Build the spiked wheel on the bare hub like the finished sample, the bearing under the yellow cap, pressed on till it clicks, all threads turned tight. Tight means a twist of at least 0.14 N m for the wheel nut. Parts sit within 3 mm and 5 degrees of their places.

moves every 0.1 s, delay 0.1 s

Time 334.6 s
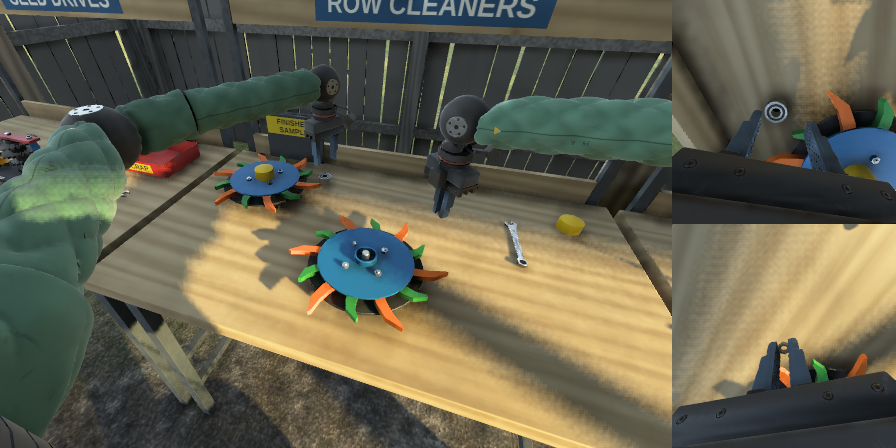C540 R553610392501600500545500411012e646536308 L486613463500600499428500431053e391558378

R466498488500481501500 L500509503501495500500
R466498487500481500500 L501502499
R465499487500481500500
R466499487500481500500
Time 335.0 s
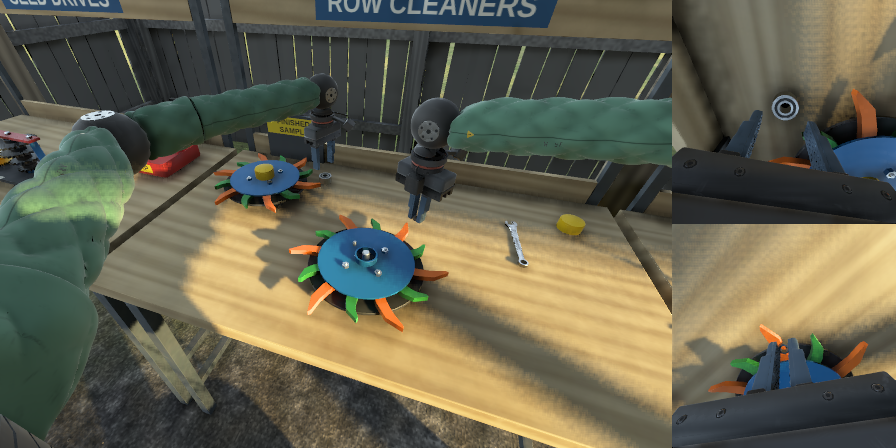C540 R540610388500600500566500425012e639535314 L485618466500600500434500425053e393560378

R466499488500481501500
R466498488500481501500
R466498488500481500500e477502517
R465499487500481500500
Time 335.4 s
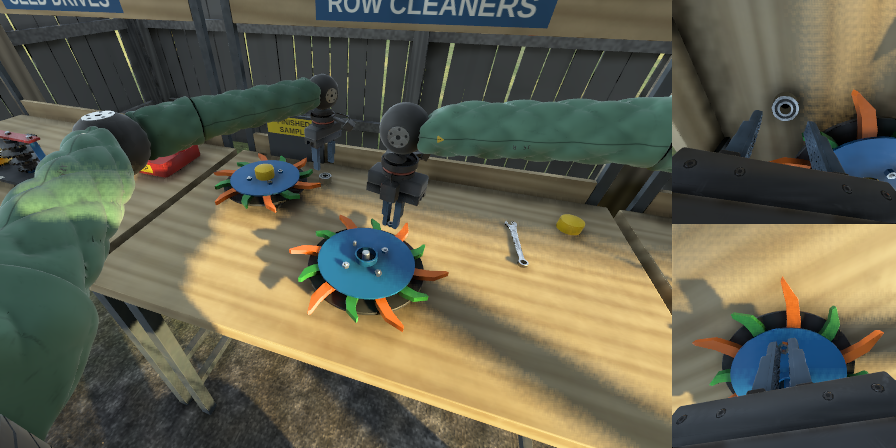C540 R525610383500600500585500447012e632537320 L485618466500600500434500425053e393560378

R467500488500481500500
R469501488500482500500
R477503491500486500500
R486506494500490501500
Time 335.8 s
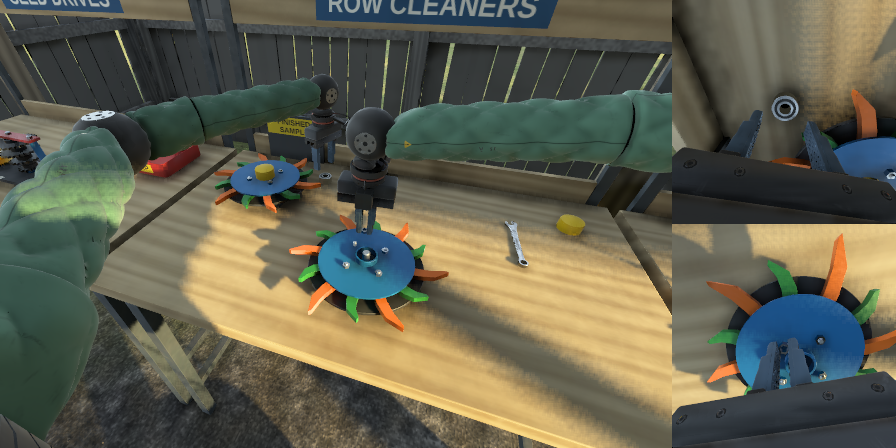C540 R510611378501600500597499474012e622536327 L486618466500600500434500425053e393560378

R494504497500495501500
hold
hold
hold
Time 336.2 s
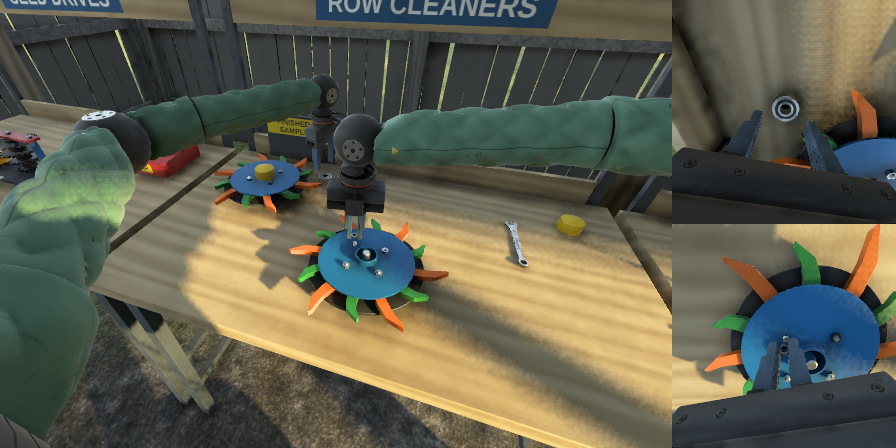C540 R504613377500600500599500486012e619538328 L486618466500600500434500425053e393560378

hold
hold
R502499498 L502498499
R503499498
hold
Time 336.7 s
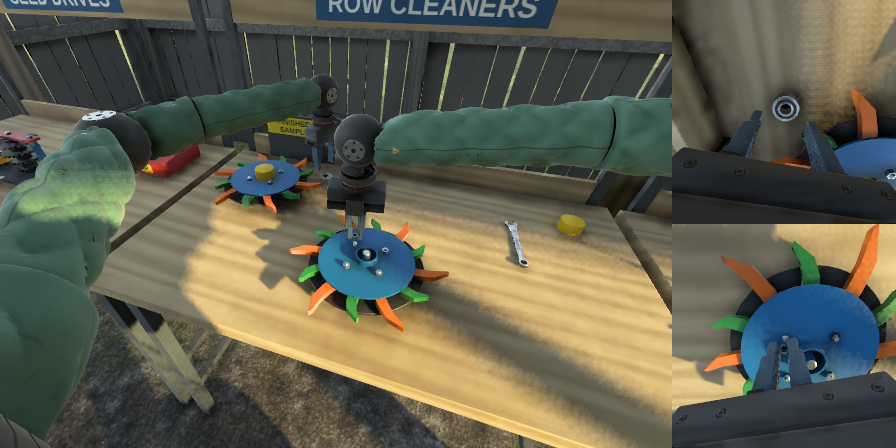C540 R505613376500600500599500486012e620538328 L486618466500600500434500425053e394560378

hold
hold
R500505499 L501503496
R500511498 L502509495
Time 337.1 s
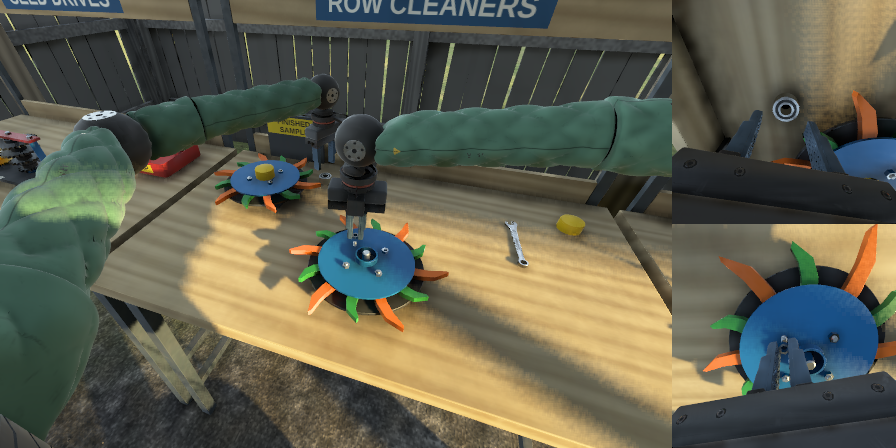C540 R505613376500600500599500486012e620538328 L486618466500600500434500425053e394560378

R501511498 L501516496
R501506499 L501520498
R500503499 L500519499
L500515499
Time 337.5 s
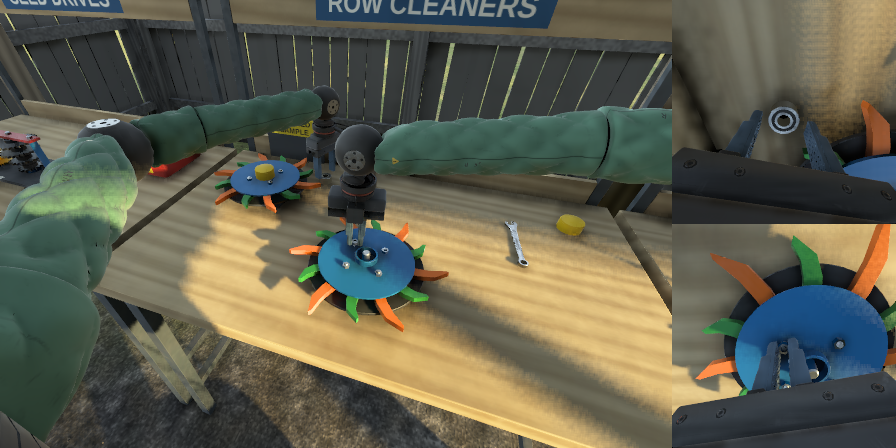C540 R505617376500600500599500486012e620541329 L486626465500600500434500425053e393564378

L500509499
L501505498
hold
hold
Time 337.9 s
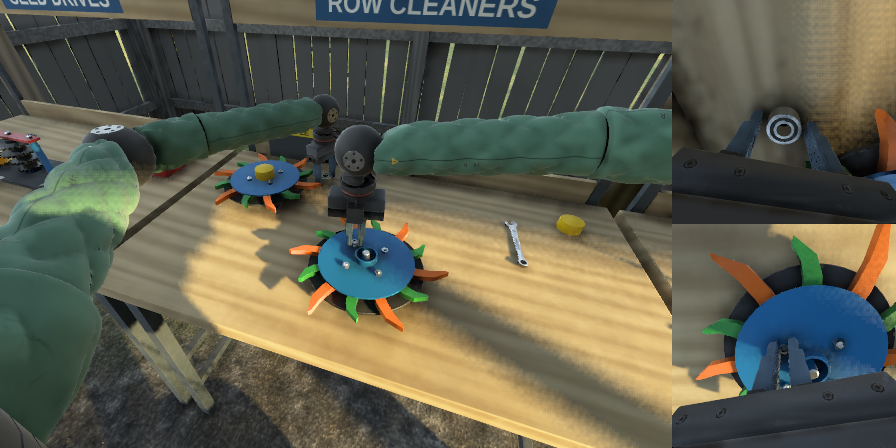C540 R505617376500600500599500486012e620541329 L486631465500600500434500425053e394566378

L500498499
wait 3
R500500499501521500500
R500500499501543500500e496498502
R500500499501552500500
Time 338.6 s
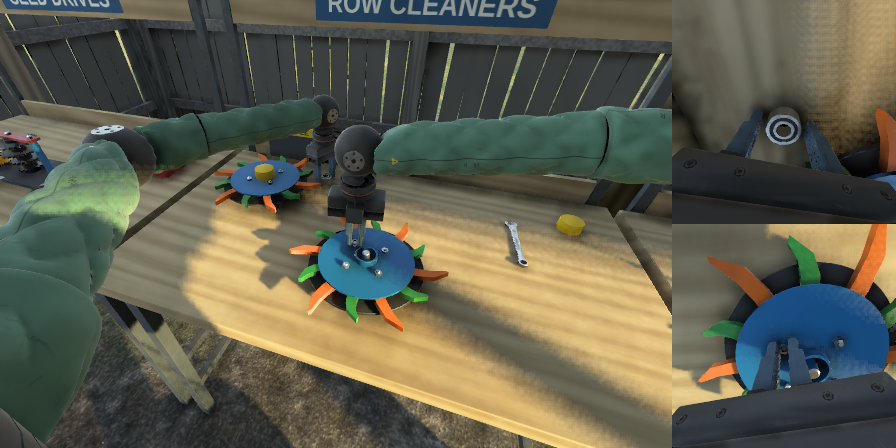C540 R505617376500600500598500482012e620541329 L486631465500600500434500425053e393566378

R500500499500553500500
R500500499500553500500
R500500499501552500500e496498502
R500500499501554500500
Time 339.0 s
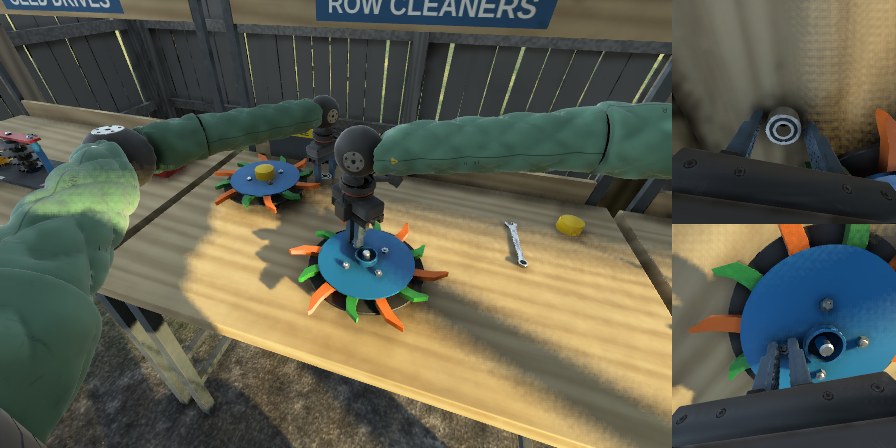C539 R505618377501600500551500414012e619538329 L486631466500600500434500425053e394567378

R500500499501553500500
R500499499501553500500e495498502
R500499499501553501500
R500499499501553500500e495497502
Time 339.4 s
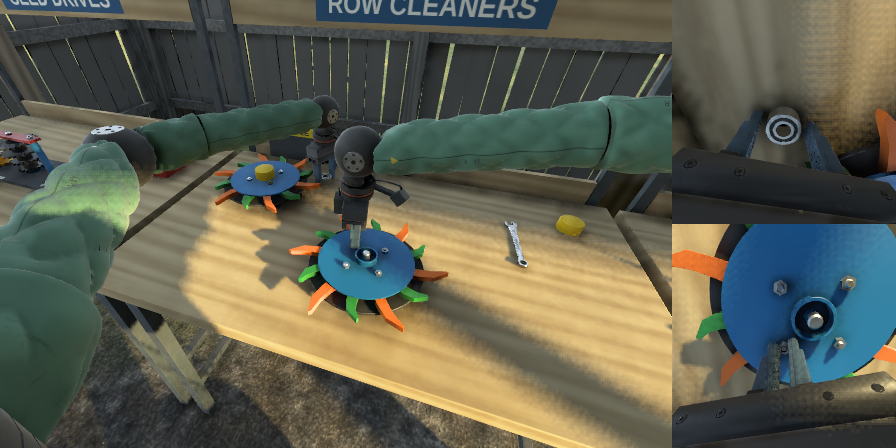C539 R505618377501600500475500403012e618535329 L486631466500600500434500425053e394567378

R500499499500554500500
R500499499501552500500e495496502
R500499499501552500500
R500499499501552500500
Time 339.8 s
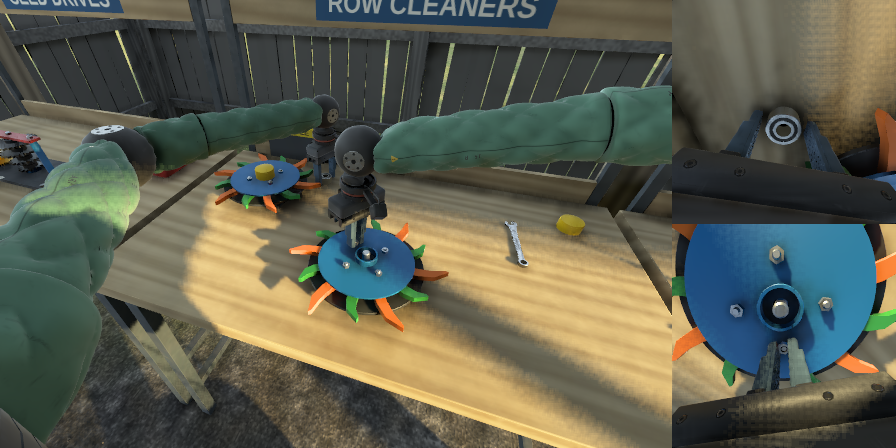C540 R505618376501600500413500450012e617531328 L486631465500600500434500425053e394566378

R500499499501552500500e495496502
R500499499500551500500
R500499499500553500500e494495502
R500499499501552500500
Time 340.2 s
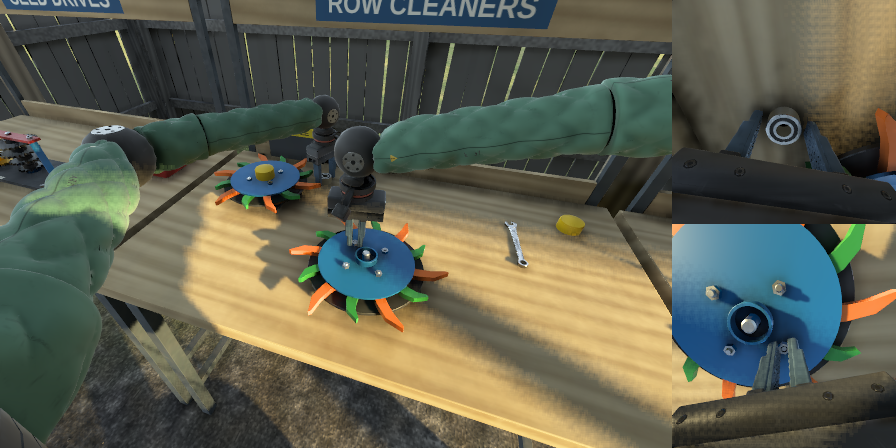C540 R505618376501600500403501526012e616528328 L486631465500600500434500425053e394567378

R500499499501551500500
R500499499501552500500e493494502
R500499499500550500500
R500499499500538500500
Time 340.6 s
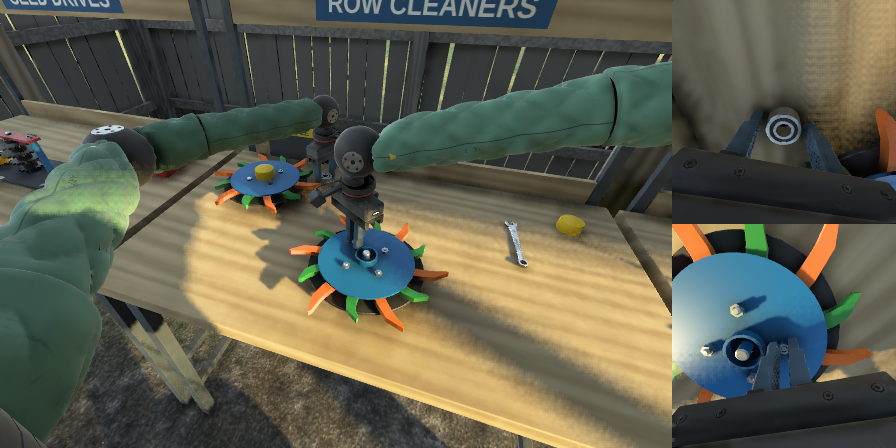C540 R505618376501600500449500586012e614523328 L486631465500600500434500425053e394567378

R501499499501523500510
R501499499501510500507
hold
R500499498500500500500
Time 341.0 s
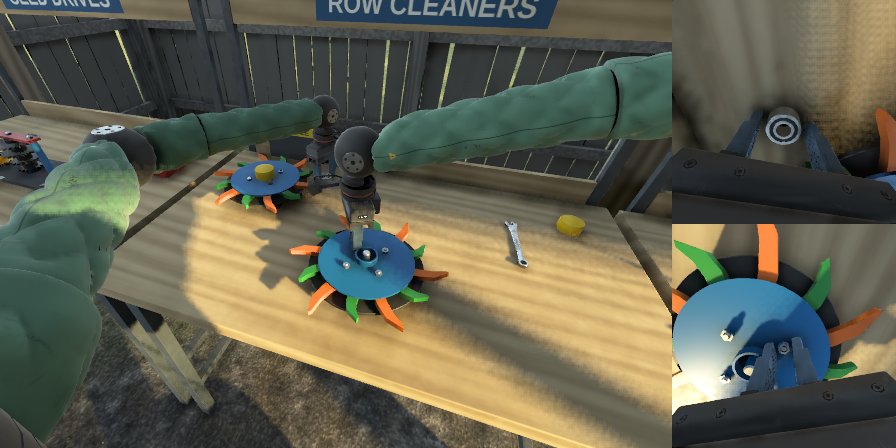C540 R505618377501600500487500599019e614520327 L486631465500600500434500425053e394567378

R500498498500496500500
R500498499500477500500
R501499499500456500500e502517504
R501499499500447500500
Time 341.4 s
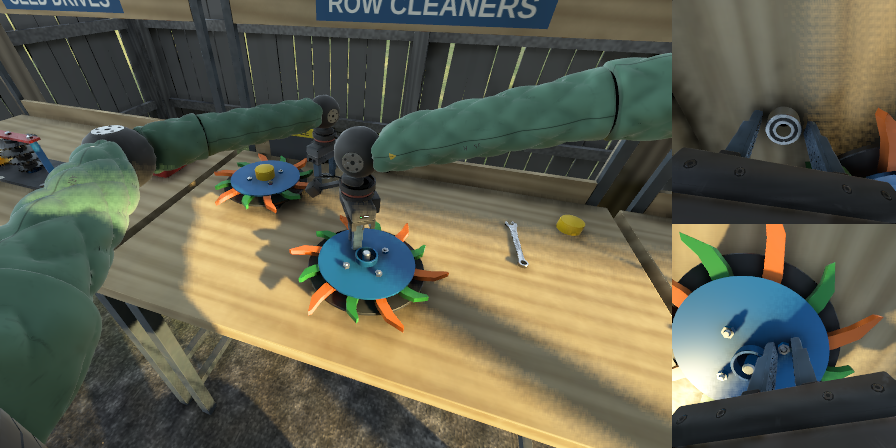C540 R505618376501600500472500596019e614521328 L486631465500600500434500425053e394566378

R501499498500445500500
R501499498500445500500e502516503
R500498499500445500500
R500498499500445500500
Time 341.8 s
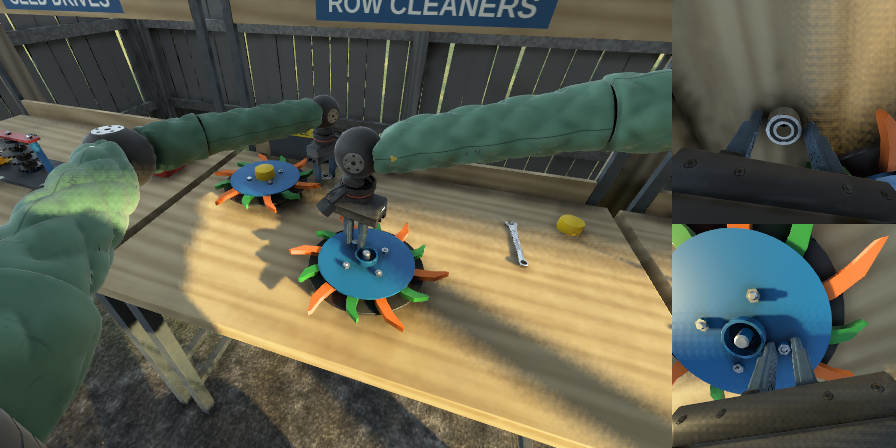C540 R505618376501600500416500554019e616526328 L486631465500600500434500425053e394567378

R501499499500444500500
R501499499500444500500e501514503
R500499498500446500500
R500498498500446500500
